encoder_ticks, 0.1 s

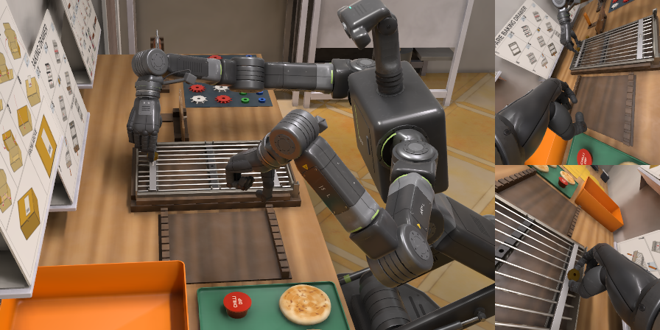R joints 105 4 -58 38 93 -85 -49, 670 5 902, 0 0 -100, 13 99 0, 13, tips 15 26 124, 16 65 125, 7 44 67, -10 41 60, -22 40 54. L joints 99 70 -42 100 107 -97 -13, 467 340 1006, 0 0 -100, -65 76 0, 11, tips 18 -29 107, 17 -65 108, 6 -44 74, -10 -40 66, -22 -39 59. Torso joints 130. Base. Camera 639 1454 1803, -12 -83 -54, -99 11 5
3242,2095,1388,2485,3101,1076,1494,13,15,26,124,16,65,125,7,44,67,-10,41,60,-22,40,54,3180,2841,1568,3180,3265,946,1901,11,18,-29,107,17,-65,108,6,-44,74,-10,-40,66,-22,-39,59,130,0,0,2048

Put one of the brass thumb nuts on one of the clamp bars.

3249,2082,1388,2455,3103,1066,1485,0,16,31,123,16,60,124,7,44,67,-10,41,60,-21,41,54,3180,2841,1568,3180,3265,946,1901,11,18,-29,107,17,-65,108,7,-44,74,-10,-40,66,-22,-39,59,130,0,0,2048
